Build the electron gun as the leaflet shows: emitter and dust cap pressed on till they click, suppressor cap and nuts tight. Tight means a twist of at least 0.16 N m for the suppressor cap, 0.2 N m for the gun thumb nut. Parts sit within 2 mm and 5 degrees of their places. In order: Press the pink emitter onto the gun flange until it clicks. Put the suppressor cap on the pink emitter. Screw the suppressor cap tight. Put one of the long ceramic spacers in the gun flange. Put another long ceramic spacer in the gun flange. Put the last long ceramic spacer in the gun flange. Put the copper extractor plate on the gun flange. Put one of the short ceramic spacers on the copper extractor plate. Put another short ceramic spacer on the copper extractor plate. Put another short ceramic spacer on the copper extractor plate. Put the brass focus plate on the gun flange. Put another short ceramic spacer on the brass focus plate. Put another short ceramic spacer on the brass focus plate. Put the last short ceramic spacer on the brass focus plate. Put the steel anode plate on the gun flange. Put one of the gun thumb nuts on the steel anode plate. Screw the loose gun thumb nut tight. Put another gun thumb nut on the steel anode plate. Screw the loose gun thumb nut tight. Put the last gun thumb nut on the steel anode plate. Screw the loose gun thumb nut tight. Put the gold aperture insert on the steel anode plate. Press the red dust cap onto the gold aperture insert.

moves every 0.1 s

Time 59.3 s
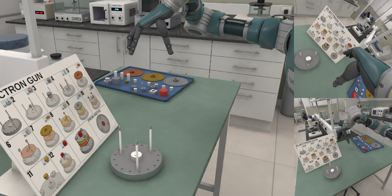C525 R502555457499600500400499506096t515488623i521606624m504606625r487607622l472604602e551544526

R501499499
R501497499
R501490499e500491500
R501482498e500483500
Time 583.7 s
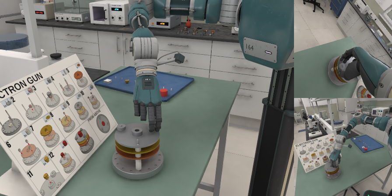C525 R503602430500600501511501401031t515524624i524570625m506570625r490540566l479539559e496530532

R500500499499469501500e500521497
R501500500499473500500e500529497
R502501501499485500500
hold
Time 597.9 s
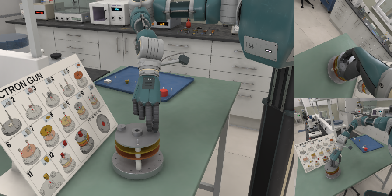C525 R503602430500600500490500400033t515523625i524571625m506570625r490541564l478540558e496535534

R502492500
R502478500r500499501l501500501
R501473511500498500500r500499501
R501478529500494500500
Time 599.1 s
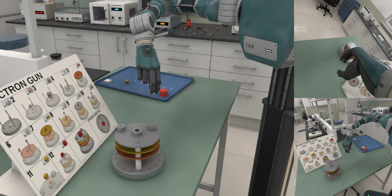C525 R504592477500600499520499402033t515523625i524571625m506570625r490540566l478539560e523533576

R502501554501489500500
R502500554501490500500
R502500555501490500500
R502500555501490500500e535502518
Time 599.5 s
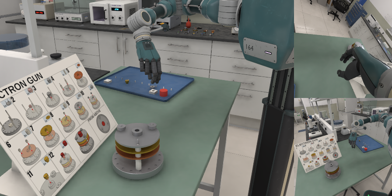C525 R505592500500600499535499406033t515523625i524571625m506570625r490540566l478539560e540534588

R501500554501490500500e533504514
R501501554502490500500
R502501554502490500500
R502500555501490499500
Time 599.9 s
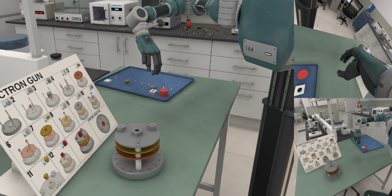C525 R505592524499600499548500413033t515523625i524571625m506570625r490540566l478539560e554535593

R502501555501489499500
R501504555502487500500
R501507553502486500500
R501512550501487500500
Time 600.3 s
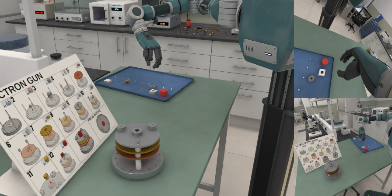C525 R506593548500600499564499423033t515523625i524571625m506570625r490540566l478539560e561534595

R501521546501491500500
R501531540
R502540530502498499500
R501545515
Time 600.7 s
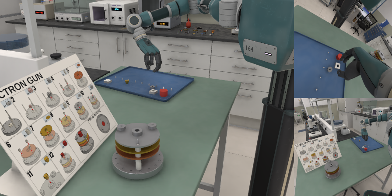C525 R506606565500600499570499429033t515523625i524571625m506570625r490540566l478539560e561533595

R500541505
R500531500
R502518499
R502507499
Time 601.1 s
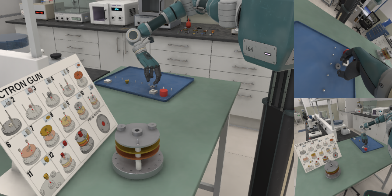C525 R506621566501600500570499429033t515523625i524571625m506570625r490540566l478539560e555534593

hold
Re505509501
Re505509502
hold
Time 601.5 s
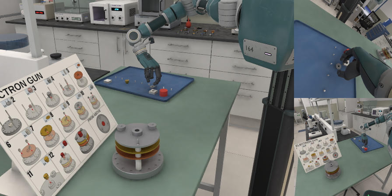C525 R506621566500600500570500429033t515523625i524571625m506570625r490540566l478539560e556534594

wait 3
R500499498
hold
Re503507501
hold
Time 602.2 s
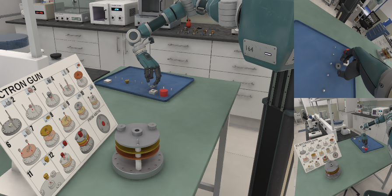C525 R506621566501600500570499429033t515523625i524571625m506570625r490540566l478539560e555535594

hold
hold
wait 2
R502506500
R502512500
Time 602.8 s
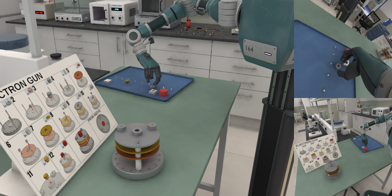C525 R506622566500600500570499429033t515523625i524571625m506570625r490540566l478539560e555535593

R502513500
R502511500
R502506499
Re502504500
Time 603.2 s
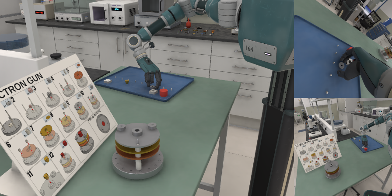C525 R506627567501600500570499429033t515523625i524571625m506570625r490540566l478539560e553535593

hold
R501499500
Rt500503500i500498500m500498500
Rt500506500i500496500m500496500
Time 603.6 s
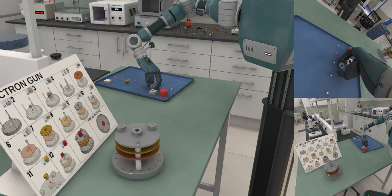C525 R507627567500600500570499429032t515523625i524570625m506570625r490540566l478539560e554536593

Ri500496500m500496500
Rt500505500i500496500m500496500
Rt500505500i500496500m500496500
Ri500496500m500496500
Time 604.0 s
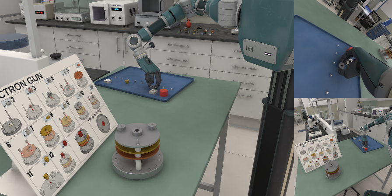C525 R507627567500600500570499429021t515530625i524565625m506565625r490540566l478539560e554535593

Rt500499500i500496500m500501500
Rt500499500i500496500m500501500
Ri500495500
Rt500506499i500499500m500498500
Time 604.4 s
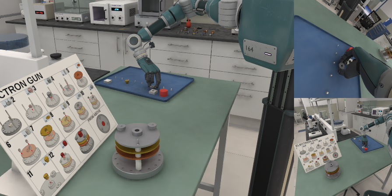C525 R507627567501600500570499429020t515529625i524561626m506566625r490540566l478539560e554535593

Rt501511498i499498499m500495499r500500498l501501498
Rr500500497
Rt501509497i499496498l501500497
Rt501510497i499495498m499495498r500500497l501500497
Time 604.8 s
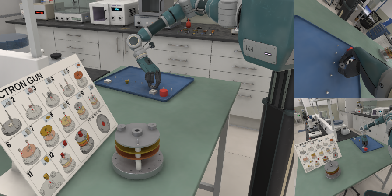C525 R506627567500600500570499429017t515532625i523562625m507565626r490540564l479540558e554535593

Rt501511496i499494498m499494497r500500497
Rr500500497l500500498
Rm500494498r500500497l500500498
R501498499l500500498
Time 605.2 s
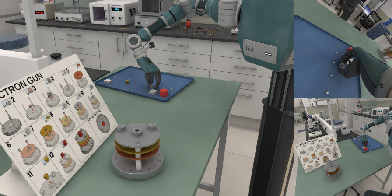C525 R507627567500600500570499429017t515532624i523562625m506564625r490540561l479539555e554536593

R501490499r500501497l500501498
R501479499
R501466499
R501456498t500511497r500501498l500501498
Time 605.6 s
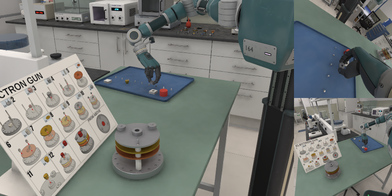C525 R506618567500600500570500429017t515532624i523562625m506564625r490541558l479540553e558535594

R500451492t500512497
R500450484t500513496i499493498m500493497
R498458470500501500500t501515496m500492497r499501499l500501499
R497469458500502500500t501516495i499492498r499502499
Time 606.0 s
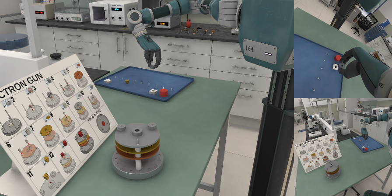C525 R506598560500600500570500428016t515532624i523561625m506564625r490541556l478541551e562534595

R496481449500504499500t501513496i499494498m500493497
R496490445499505499500t501515495i499493498m500492497
R496496444499505500500t501516495
R496499444499504500500
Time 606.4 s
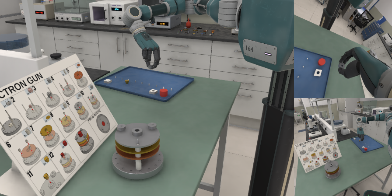C525 R504592537500600500565500424016t515532624i524561625m507564625r490543556l478542551e554534593

R496500444499504500500m499492497
R496500444499504500500
R496500444500503500500
R497500444500503501500e465500481
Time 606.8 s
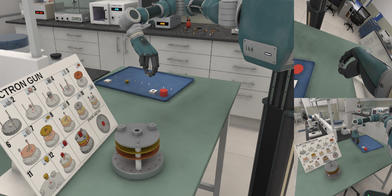C525 R502592513501600501561500421016t515532624i524561625m506564625r490543556l478542551e539535587

R497499444499504501500
R497499444499504500500
R497500444499504500500
R496500444499504501500
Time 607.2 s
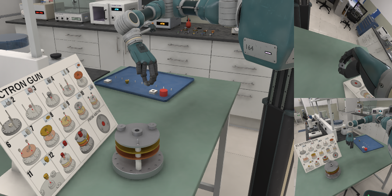C525 R499592489501600501557500418016t515532624i524561625m506564625r490543556l478542551e523536576

R497500444499504501500
R497499445499503500500
R497499445499503500500
R497500444499504500500
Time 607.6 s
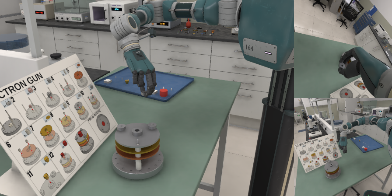C525 R497592465501600500552500415016t515532624i524561625m506564625r490543556l478542551e508539560

R497500445500504501500
R497500445500504501500
R497499445499504501500
R497499445499503500500
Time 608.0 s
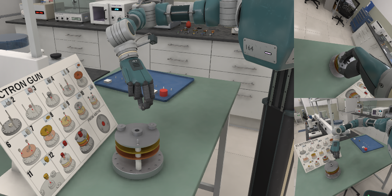C525 R495592440501600500547500412016t515532624i524561625m506564625r490543556l478542551e498541539

R496499445499503500500
R497500446500504501500
R497502451500504501500
R498504459499503501500
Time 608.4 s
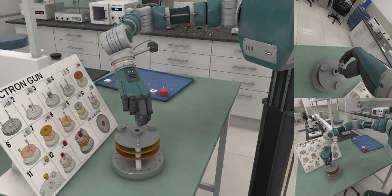C525 R493592417501600501543500410016t515532624i524561625m506564625r490543556l478542551e494542518

R499508474e497467473
R500510489
R498505498e499488495
hold
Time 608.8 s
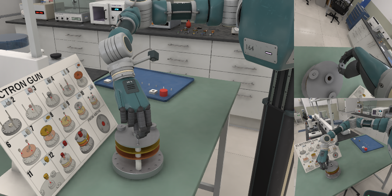C525 R493596410500600500542500409016t515532624i524561625m506564625r490543556l478542551e493534510

Rt500510497i499495498m500494497
hold
hold
Rm500494498
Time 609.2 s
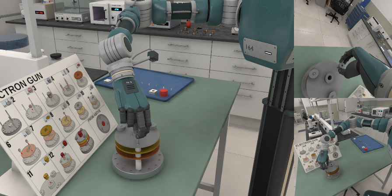C525 R492596410500600500542500409016t515531624i523561625m506564624r490543556l478542551e493533510

hold
R502500500
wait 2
R502499500
hold
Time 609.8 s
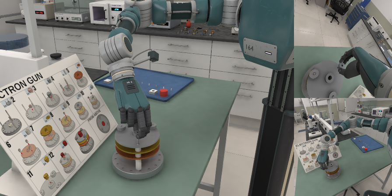C525 R493596410500600499541500409017t514531624i523561625m506564625r490543556l478542551e493533510

hold
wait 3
R501501500
R501503500
R501504500
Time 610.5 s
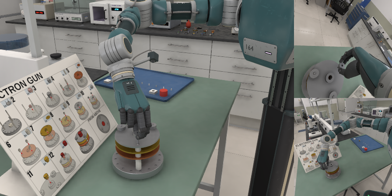C525 R493597410500600499542500409017t514531624i523561625m506564625r490543556l478542551e493534511

R501504500
R501505500
R502505500
R502505500
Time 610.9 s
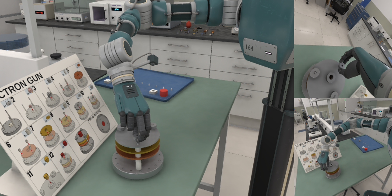C525 R492599410500600499541499409016t514531624i523561625m506564625r490543556l478542551e493535510

R502504500
R501504500
R501505500
R502504500
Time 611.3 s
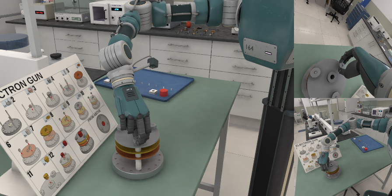C525 R492601410500600499541499409016t514532624i523561625m506564625r490543556l478542551e493536510

hold
R502501500t501513497m500493498
Rt501514496i499494498m500492497
R502499500t502516495
Rm500491497
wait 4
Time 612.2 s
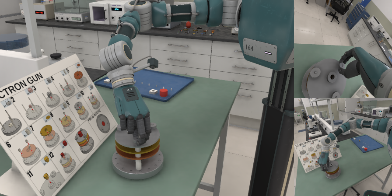C525 R492601410500600499541500409016t514532624i523561625m507564625r490543556l478542551e493536510

R502500499500513500500e499488503
R502500499501527500500
R502499499501532500500t502514496m499492497e502465502
R502500499500530500500m499491496
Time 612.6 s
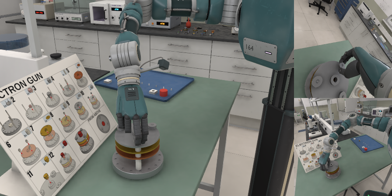C525 R492601410500600500511500401016t514532624i523561625m507565625r490543556l478542551e493527511

R503500500500528499500t503515495e503474494
R503500500500527499500e501491497
R503500500500528500500
R503500501501533500500
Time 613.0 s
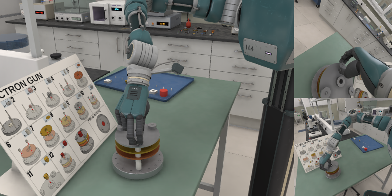C525 R492601410500600500469500405016t514533624i523562625m506565625r490543556l478542551e494520510

R502500500501537499500
R502500500500542499500
R502500501501547500500e502509469
R502500501501551500500t501513496i499491498m499489496
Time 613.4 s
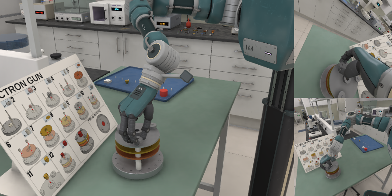C525 R492601410501600499420500441016t515533624i524563625m506566625r490543556l478542551e494524502

R502500501501552500500e508506455
R502501501502552499500
R503501502502552499500
R503501502502552499500e513515461
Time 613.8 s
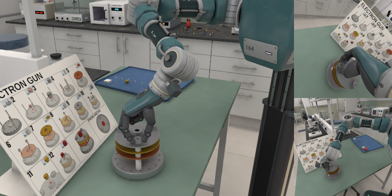C525 R492601410500600498401500514016t516533624i524562625m505565625r490543556l478542551e498528484

R503501503502552499500
R504500503502543499500
R504500503502522498500
R504501503501506498500t499515495i498492497m501492497
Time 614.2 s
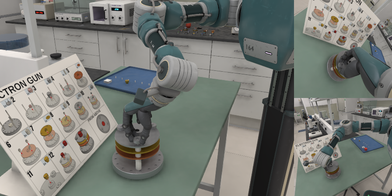C525 R492601410499600499425500566015t516532624i525562625m505563624r490543556l478542551e502533473

hold
hold
R501499501500500500500
hold
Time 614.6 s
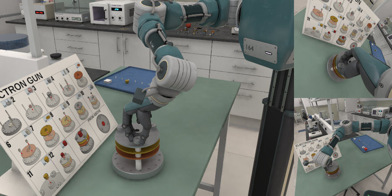C525 R492601410498600499425500566016t516532624i524561625m506563625r490543556l478542551e502533473

hold
hold
R501500500500500500500
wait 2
Rt498516495m500493497
Rt499512497i499495499m500494498
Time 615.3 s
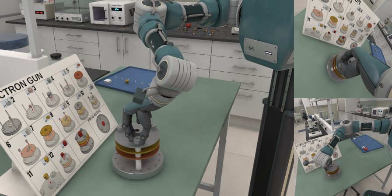C525 R491601409498600498425500566016t516532624i524561625m506564625r490543556l478542551e502533473

R503500502501499499500t500504499i499498499m500498499
R505500503501498498500t501500500i500501500m500501500
R505500502501498499500t500499500i500501500
R504500502501498499500t499498500i500501500m500502500
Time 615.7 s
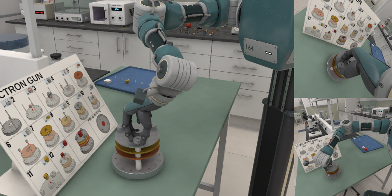C525 R492601410500600499424500565019t517530625i525563625m507565625r490543556l478542551e502533473

R503500501501497499500t499497500i500501500m500502500
R503500501500495500500t499495499i499504499m500504500r500499501l500499501
R502500501500489500500t499495500i499504500r500499502l501497503
R502500500500482500500t499497500i498504500r500498506l500499504
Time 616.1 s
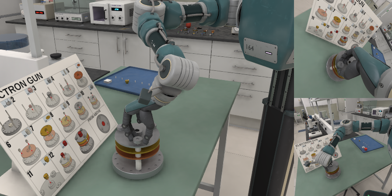C525 R492601410500600500418500557028t516526624i524568625m507568625r490542557l478541552e501533475

R501500500499468500500r500499504l501498504e492489518
R501500500499456501500i500501500l501499505
R501499500499450501500r500498503l500500503
R502499500499449500500i500499500r500498503l500501503e489489540
